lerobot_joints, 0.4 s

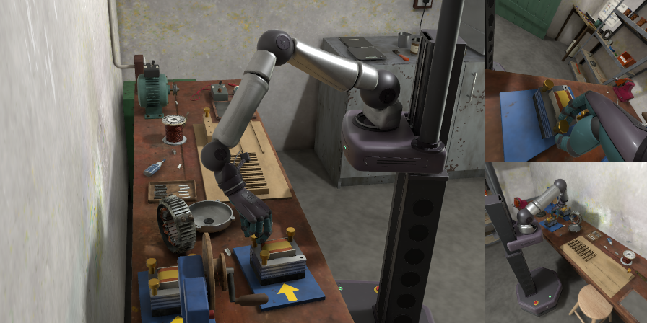R joints -15 66 36 74 1 62 -116, 404 368 110, 0 0 -100, -88 47 0, 23, tips 15 23 124, 24 61 126, 6 61 126, -10 40 66, -21 39 59. Torso joints 735. Base. Camera 387 1650 994, 4 -89 -46, -100 -5 2
{"j1.pos": -15.2, "j2.pos": 66.4, "j3.pos": 35.5, "j4.pos": 73.9, "j5.pos": 1.0, "j6.pos": 62.1, "j7.pos": -116.4, "grip.pos": 24, "thumb_x.pos": 14.7, "thumb_y.pos": 23.0, "thumb_z.pos": 124.3, "index_x.pos": 24.5, "index_y.pos": 60.6, "index_z.pos": 125.9, "middle_x.pos": 6.5, "middle_y.pos": 60.6, "middle_z.pos": 126.0, "ring_x.pos": -9.9, "ring_y.pos": 40.3, "ring_z.pos": 66.1, "little_x.pos": -21.5, "little_y.pos": 38.9, "little_z.pos": 59.1, "t1.pos": 734.6, "forward.pos": 0.0, "left.pos": 0.0, "turn_left.pos": 0.0}

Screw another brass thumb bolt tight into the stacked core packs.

{"j1.pos": -14.8, "j2.pos": 66.2, "j3.pos": 35.5, "j4.pos": 74.3, "j5.pos": 1.3, "j6.pos": 61.5, "j7.pos": -116.0, "grip.pos": 0, "thumb_x.pos": 19.3, "thumb_y.pos": 62.4, "thumb_z.pos": 108.5, "index_x.pos": 20.8, "index_y.pos": 41.2, "index_z.pos": 117.4, "middle_x.pos": 5.3, "middle_y.pos": 41.9, "middle_z.pos": 115.9, "ring_x.pos": -9.9, "ring_y.pos": 40.3, "ring_z.pos": 63.1, "little_x.pos": -20.5, "little_y.pos": 38.9, "little_z.pos": 56.1, "t1.pos": 734.6, "forward.pos": 0.1, "left.pos": -0.1, "turn_left.pos": 0.0}
